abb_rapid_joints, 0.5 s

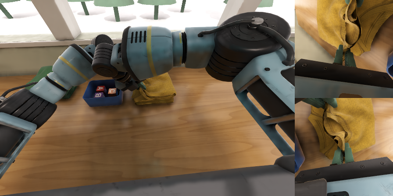R joints 137 -4 -106 78 85 -102 72, 552 -12 91, 29 -47 -83, 3 -86 50, 7. L joints 108 16 -61 66 89 -73 -133, 659 1 91, 11 -63 -77, -3 77 -64, 8. Torso joints 318. Base. Head -5 50. Camera 218 -7 414, 64 -6 -77, -9 -100 0
T_ROB_R: MoveAbsJ [136.9,-3.5,-105.7,78.4,84.5,-102.0,72.1], vmax, fine, tool0;
T_ROB_R: g_MoveTo 7.3;
T_ROB_L: MoveAbsJ [107.6,15.7,-60.7,66.0,89.1,-73.3,-132.9], vmax, fine, tool0;
T_ROB_L: g_MoveTo 7.8;
Set_torso [318.3];
Set_base [0.0,0.0,0.0];
Set_head [-5.1,50.1];

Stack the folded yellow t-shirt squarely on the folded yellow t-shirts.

T_ROB_R: MoveAbsJ [135.9,-6.5,-106.6,75.3,84.2,-103.0,71.5], vmax, fine, tool0;
T_ROB_R: g_MoveTo 4.3;
T_ROB_L: MoveAbsJ [106.0,17.1,-60.0,67.0,89.6,-72.6,-134.1], vmax, fine, tool0;
T_ROB_L: g_MoveTo 8.0;
Set_base [0.0,-0.1,0.0];
